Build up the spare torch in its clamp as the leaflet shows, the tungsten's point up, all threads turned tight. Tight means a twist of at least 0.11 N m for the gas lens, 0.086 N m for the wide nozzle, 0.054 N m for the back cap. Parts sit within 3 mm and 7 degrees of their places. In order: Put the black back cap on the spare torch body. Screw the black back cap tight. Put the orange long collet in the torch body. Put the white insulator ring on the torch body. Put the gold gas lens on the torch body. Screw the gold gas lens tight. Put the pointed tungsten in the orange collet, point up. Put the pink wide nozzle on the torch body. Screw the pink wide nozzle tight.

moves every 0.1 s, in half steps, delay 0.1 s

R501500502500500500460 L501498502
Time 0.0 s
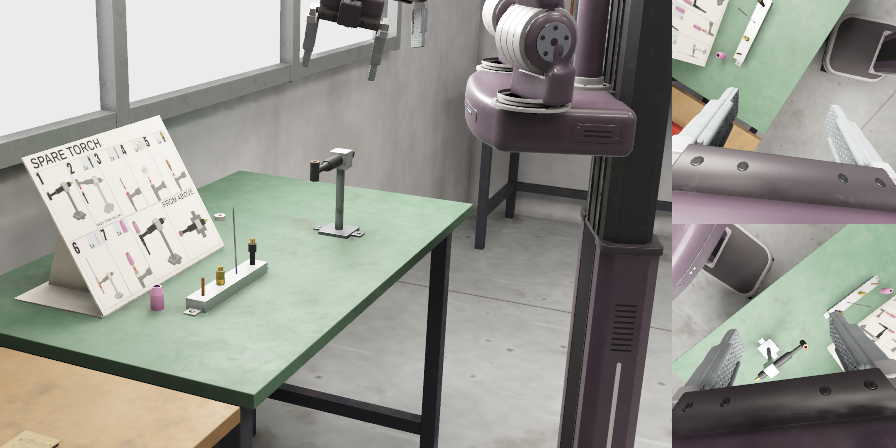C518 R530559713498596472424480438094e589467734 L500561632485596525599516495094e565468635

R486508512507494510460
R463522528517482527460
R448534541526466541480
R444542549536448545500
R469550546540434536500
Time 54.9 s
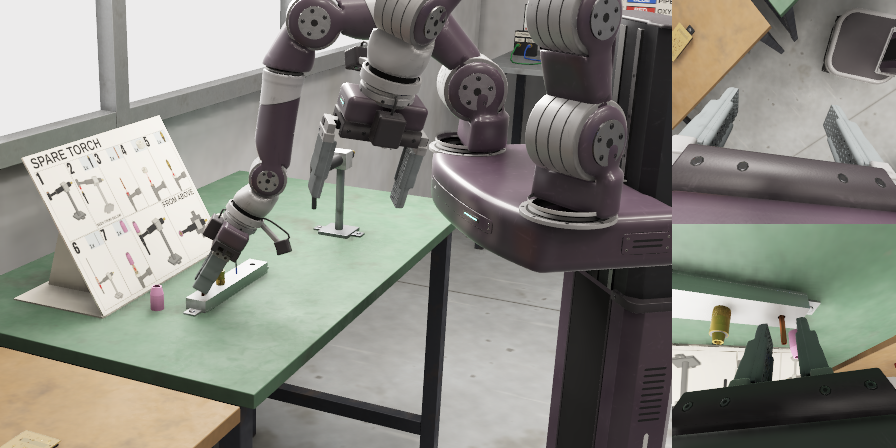C518 R442659648449586498504500400028e491543649 L505583528479596519595516525094e566490551

hold
hold
hold
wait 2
R500494500
R500474500
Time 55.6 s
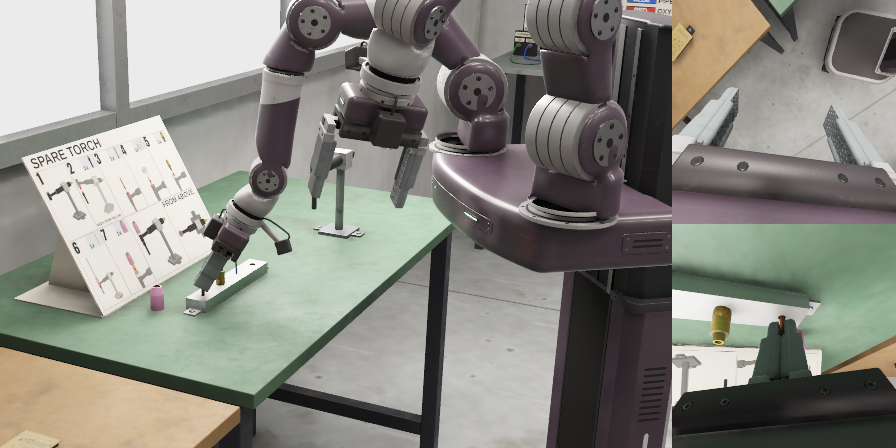C518 R443659648449586498504500400005e491543649 L505583528479596519595516525094e566490551

R504450502
R515436514500504500500
R528432529500508500500
R542426546500512500500
R552418561500516500500
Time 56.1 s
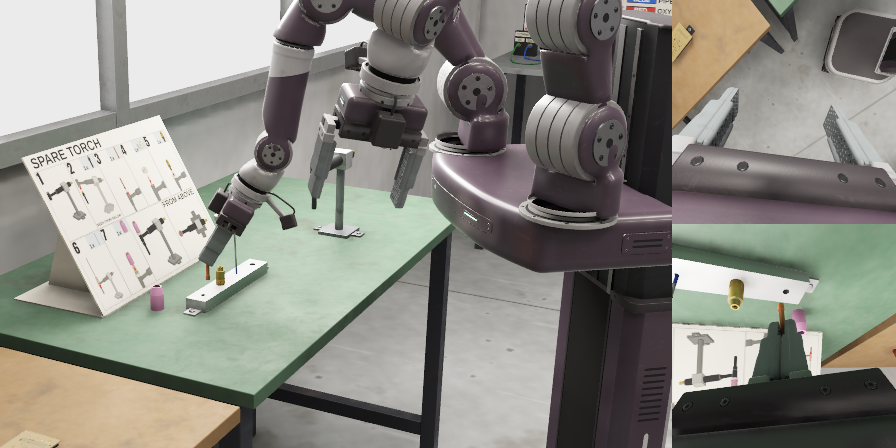C518 R445648650449586499502500400005e497531651 L505584528479596519595516525094e566490551

R557416572502520499500
R560418580501524497500
R561424584501526497500
R560430587502530499500
R559434593502532499500
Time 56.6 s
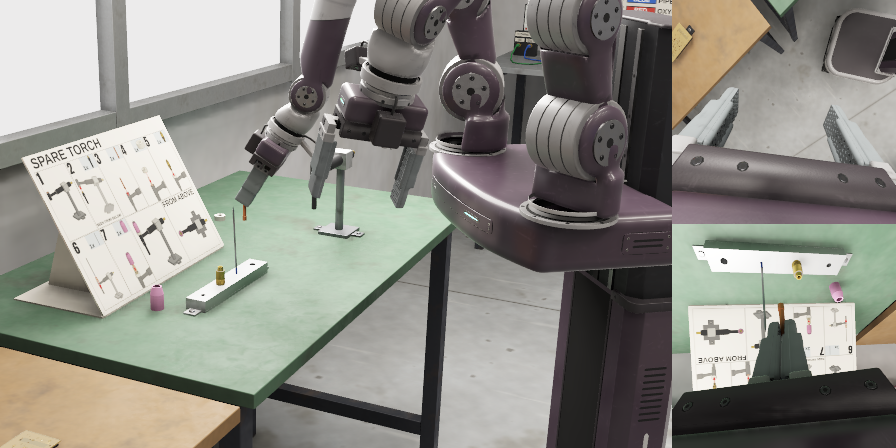C518 R461624670450586509482499402005e516510660 L505583528479596519595516525094e566490551

R561438599502534499500
R560446604502538499500
R559454610502540499500e544472521 Le500502500
R559464617502538499500e530480526
R558476623502538499500e523492530
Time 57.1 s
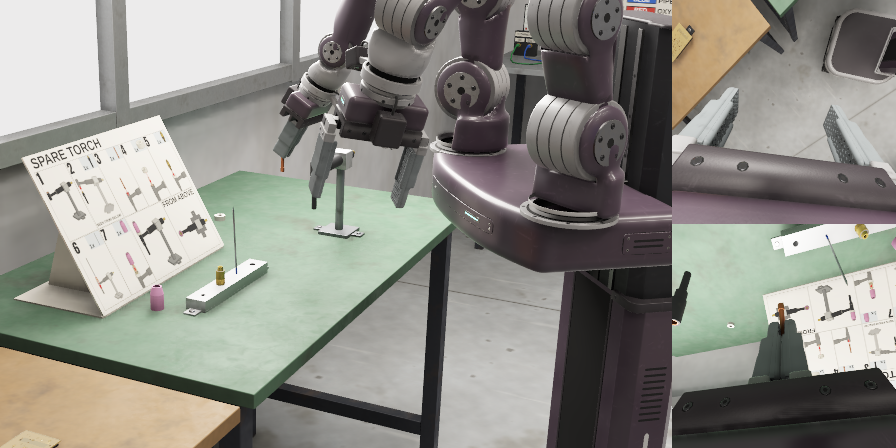C518 R477608696455586524451499413005e534499664 L506583528479596519595516525094e566490551

R554488620502538499500e511502536
R551500616502534499500e502510545
R539512595503526501500e495516545
R528522565503516501500e490518541
R517522535502508499500e491514528
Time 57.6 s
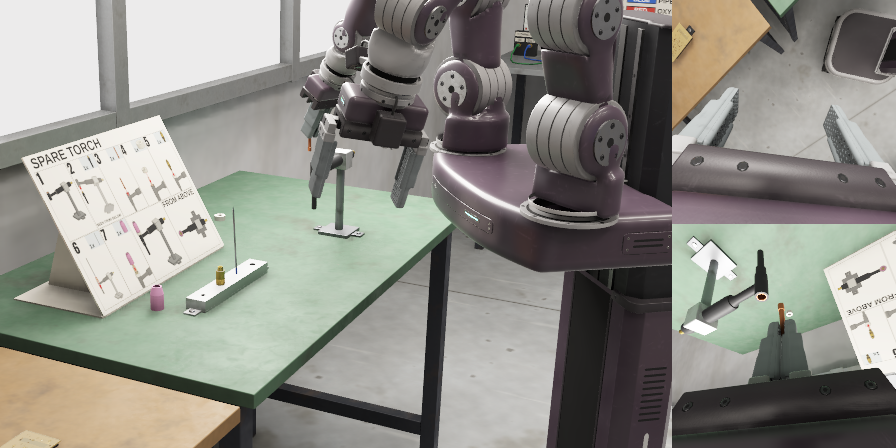C518 R488606723465586536428500431005e536500674 L505583528479596519595516525094e566490551

R509516513e493510517
R505508504e496506508
Re499502503
hold
R502498499
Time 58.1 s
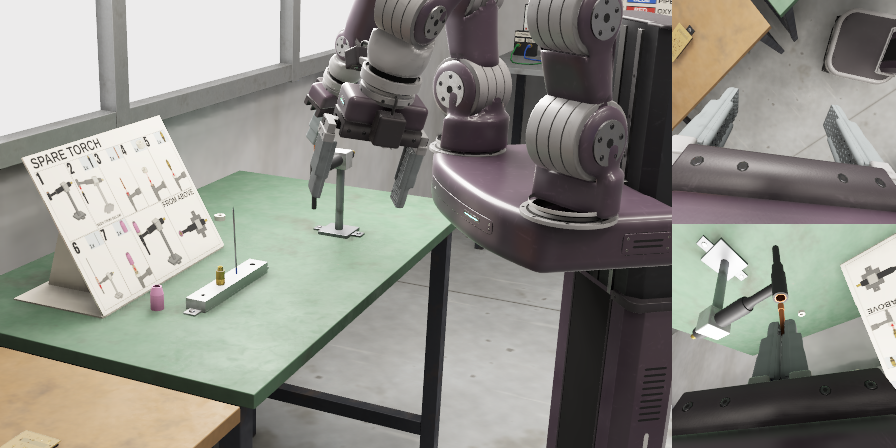C518 R491610729467586539424500435005e534503678 L505583528479596519595516525094e566490551

hold
R501504497
R501512497
R502514499
R502514499
R502516499
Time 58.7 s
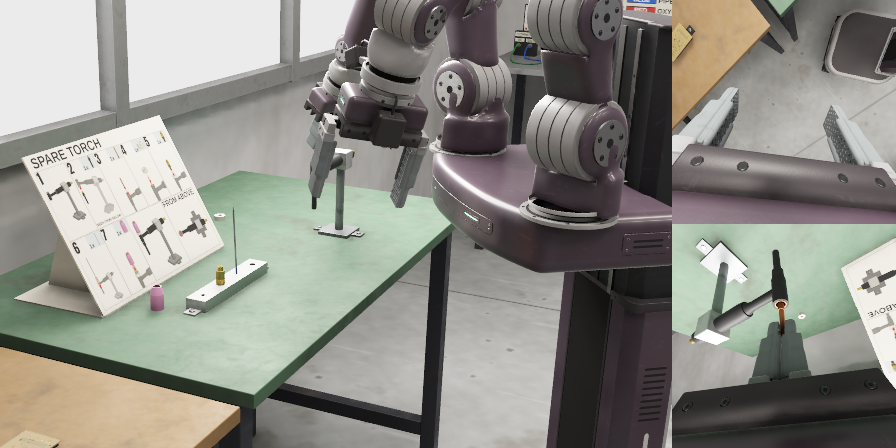C518 R491613729467586538424500435005e533504679 L505583528479596519595516525094e566490551

R502516499
R502514499
R502514499
R502508499
hold
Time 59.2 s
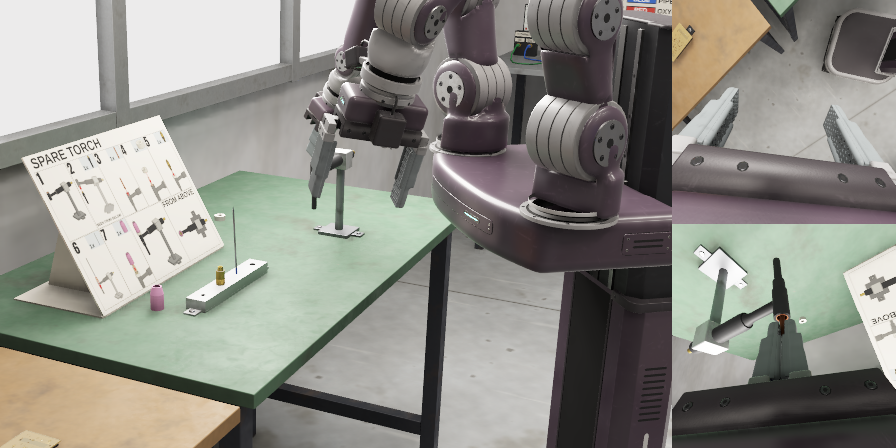C518 R491617729467586538424500435005e531506682 L505583528479596519595516525094e566490551

hold
R502498499498500501539
hold
hold
hold
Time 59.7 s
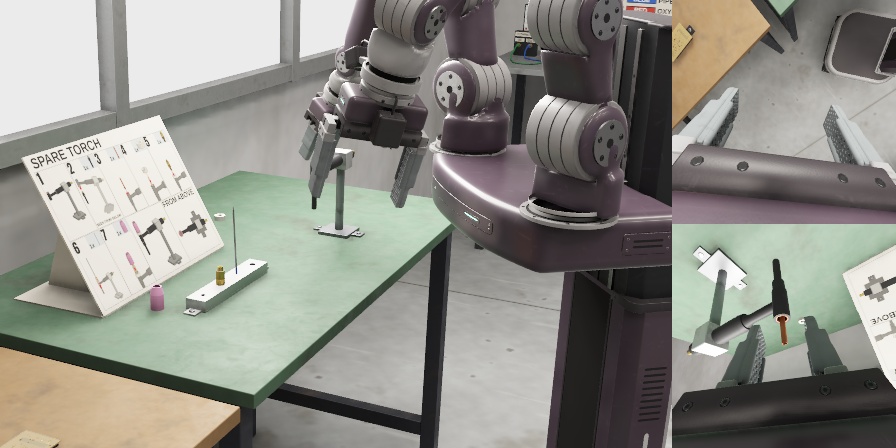C518 R491618729467586538424500435044e531507682 L505583528479596519595516525094e566490551

R503488498
R507468493
R508450490
R506440488
R503432491502498499500
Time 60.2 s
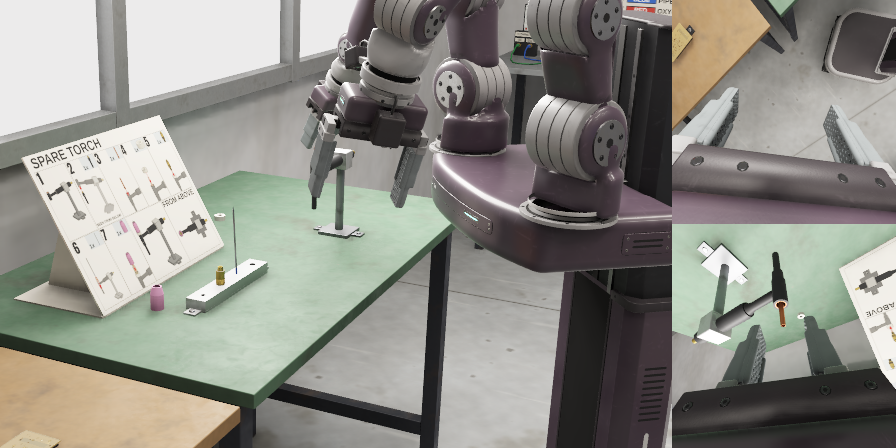C518 R492610727467586538424500434044e534503678 L505583528479596519595516525094e566490551

R499426491500498500500
R496432491500498500500
R494448492
R495468496497498499500
hold
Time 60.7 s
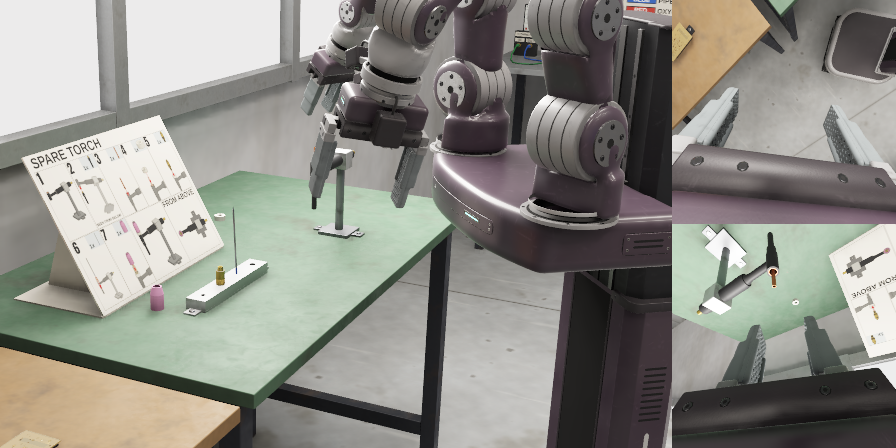C518 R491593725466586538426500433044e543495667 L505583528479596519595516525094e566490551

R500498500
hold
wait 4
R500500500
hold
hold
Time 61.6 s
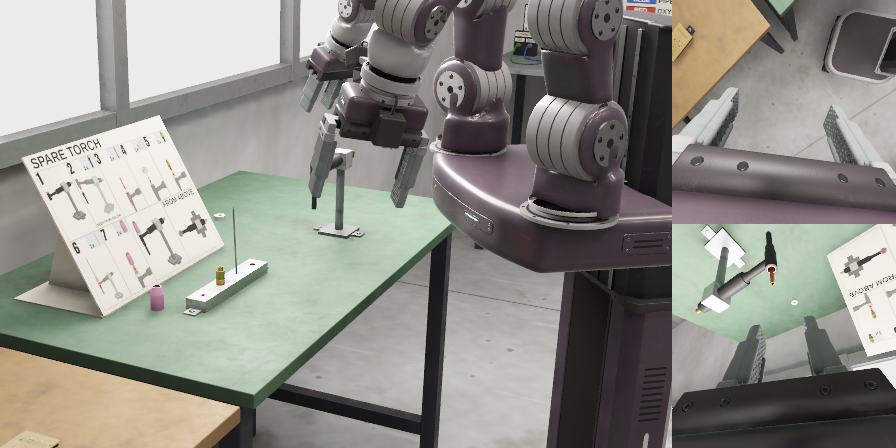C518 R491593725466587537426500433044e544495667 L505583528479596519595516525094e566490551

hold
B503497500
B513489500
B523480501
B527476501
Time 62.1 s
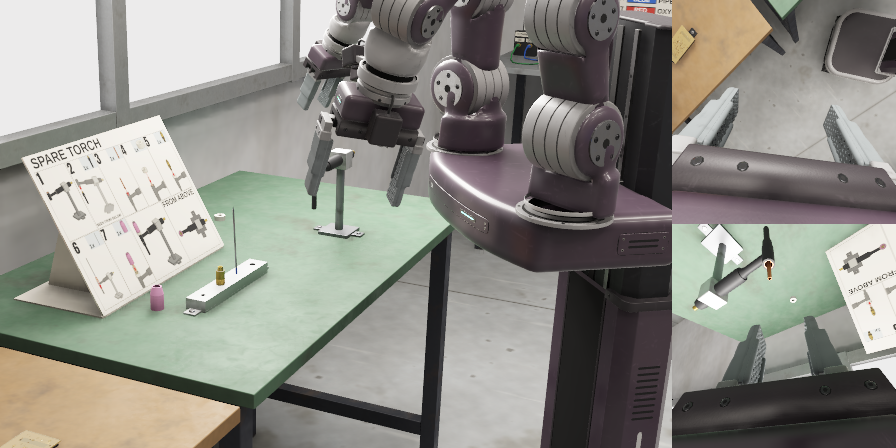C518 R488592727465586537426499433044e541495668 L503583529478596519595517525094e563490552

B524479500
B514488500
hold
hold
hold
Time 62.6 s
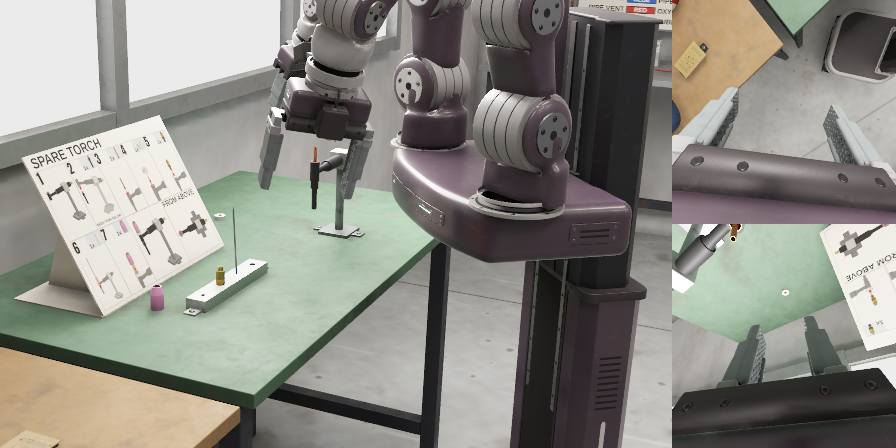C518 R476593733466587537426500433044e530495674 L491583536479596519595516525094e552490558

hold
hold
hold
hold
hold
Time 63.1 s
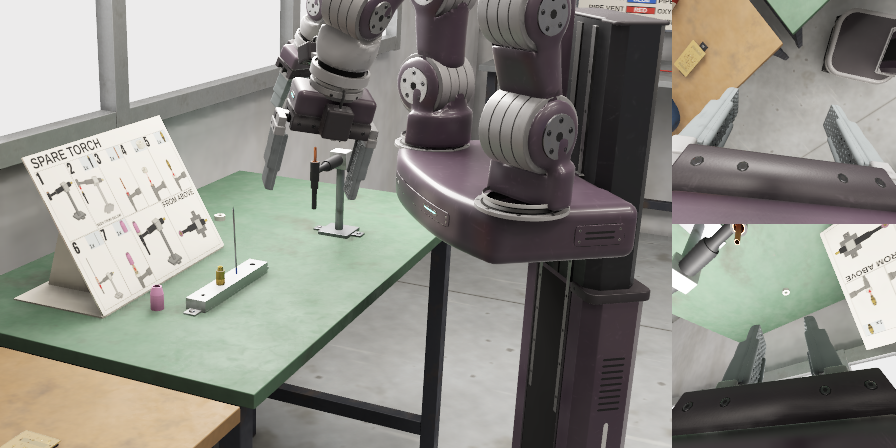C518 R476593733466587537426500433044e530495674 L491583536479596519595516525094e552490558

R505496497
R502498499
R493512507
R484528519
R471548532
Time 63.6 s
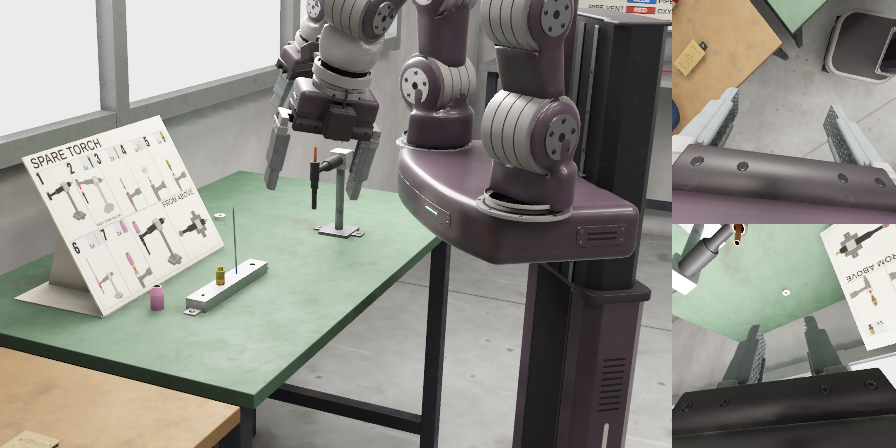C518 R475595733466587537426500433044e529495675 L492583535479596519595516525094e552490558

R461566546
R454580554
R449586557
R449588557
R449588557e446588559 Le498500501
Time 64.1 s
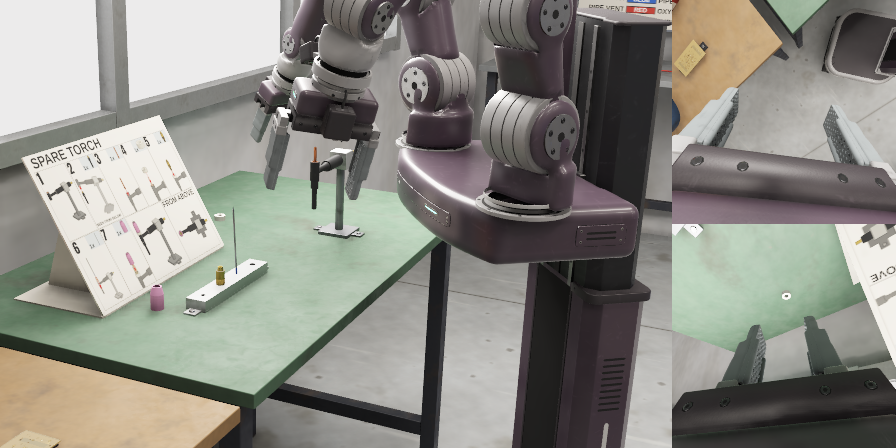C518 R463616747467587536426500433044e513508693 L492583535478596519595516525094e553490558

R448588555e448592555
R448588555
R449588557
R449588557e455598548 Le499500498
R452584553e459598543
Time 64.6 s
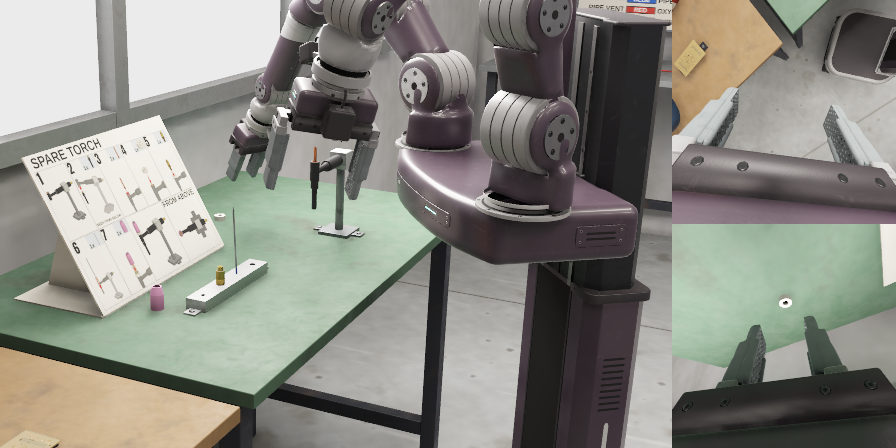C518 R449641764467587536426500433044e499534708 L492583535479596519595516525094e553490558

R454578549504500502500e472604529 Le501498502
R463562538
R475542524
R489522512
R498506504
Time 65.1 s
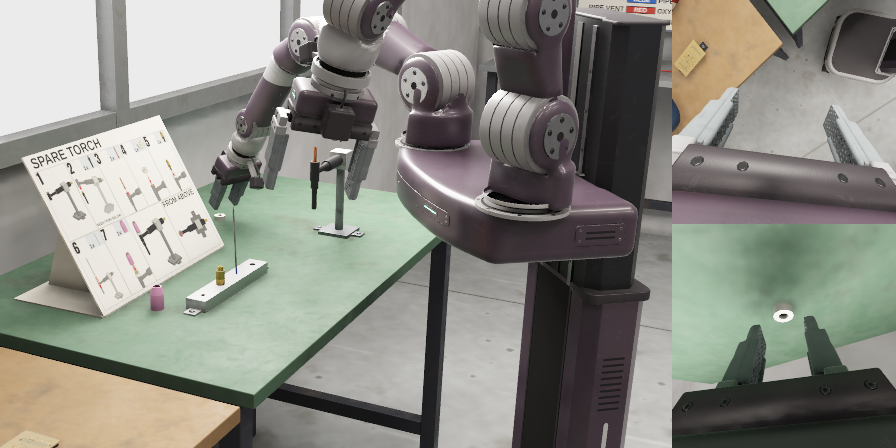C518 R439659775467587537426500433044e491559716 L491583536479596519595516525094e552490558

hold
hold
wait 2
R500496500
hold
hold
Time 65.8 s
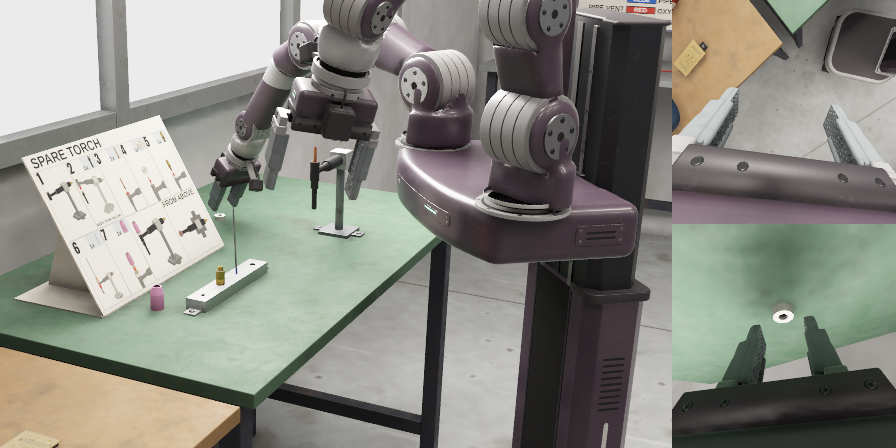C518 R439660775466586538426500433044e491561716 L491583535479596519595516525094e552490558

R496510505
R489522512
R489528515
R491526511
R496514505
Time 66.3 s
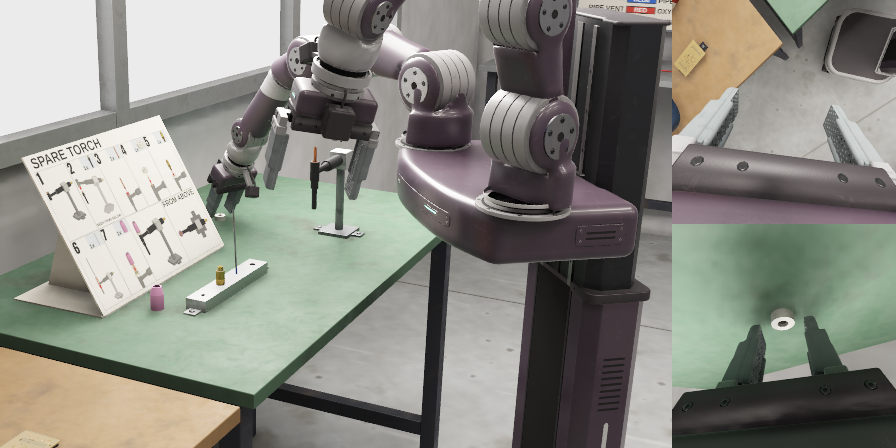C518 R436665778466587537426500433044e491568717 L491583536479596519595516525094e552490558

hold
R502496499
hold
R502498499500500500475
hold
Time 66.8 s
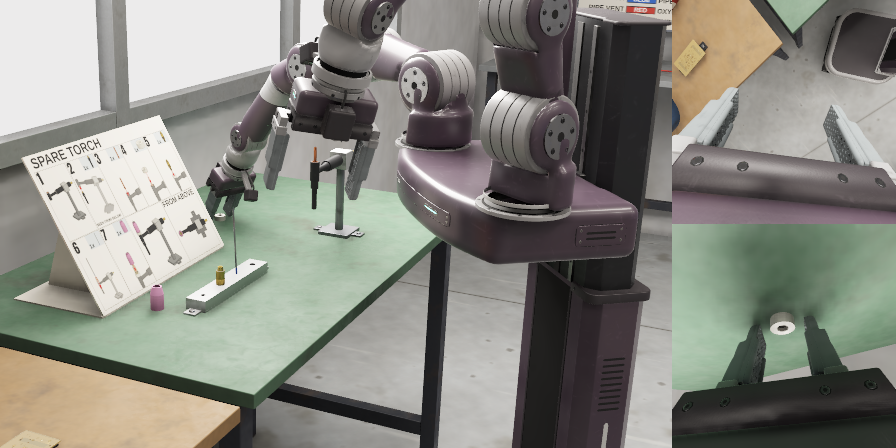C518 R436666778466586538426500433043e491571717 L492583535479596519595516525094e552490558

hold
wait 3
R502496499
R502488499
R503474498
R515452487
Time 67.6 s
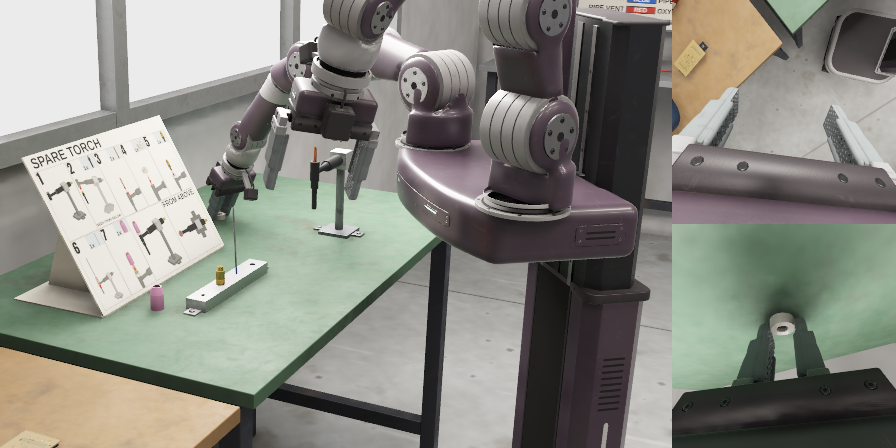C518 R436665778466586538426500433024e491571717 L491583536479596519595516525094e552490558

R529432472
R546416458
R557406448497502499500
R561404443
R565406443499502498500e537384465 Le501500502
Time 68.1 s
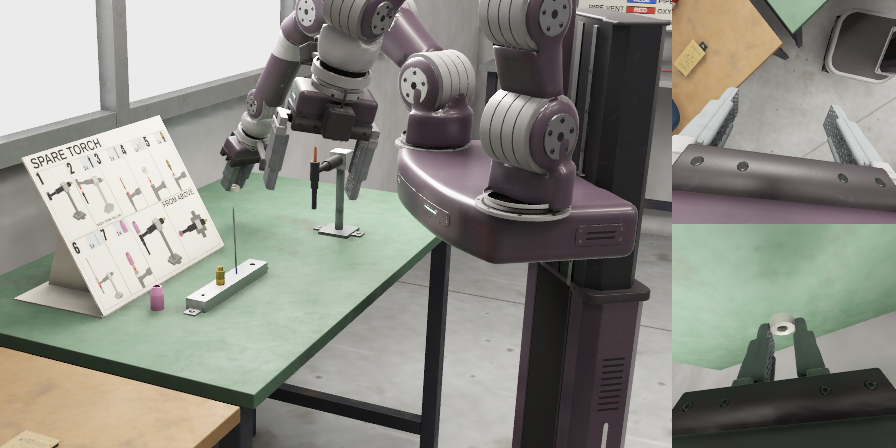C518 R444647770466586538425500433024e495545713 L492583535479596519595516525094e552490558

R568410440499502498500e540388463 Le501500502
R570412439e549398454
R573416437497502499500e556408447
R576420435497504499500e561416441
R580424432497504499500e565422436 Le499500498
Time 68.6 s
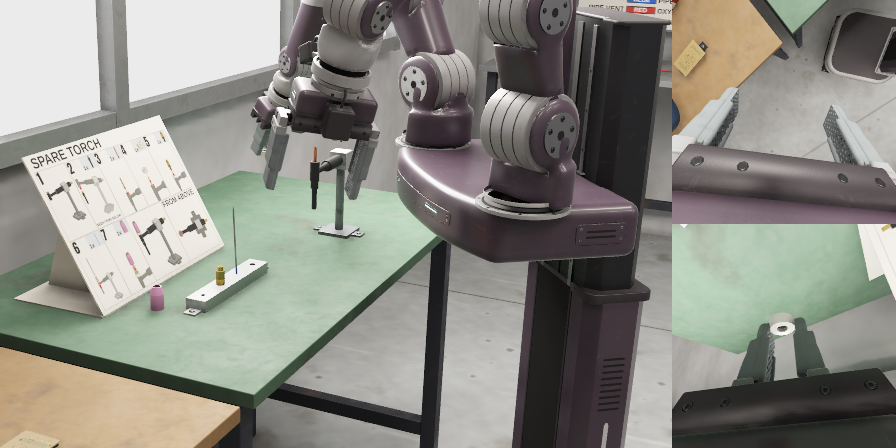C518 R465620751467586539424500435024e507515700 L491583536479596519595516525094e552490558

R581432431499504498500
R583446433499506498500
R579464435498506497500
R563490451498506497500
R543512468499504498500
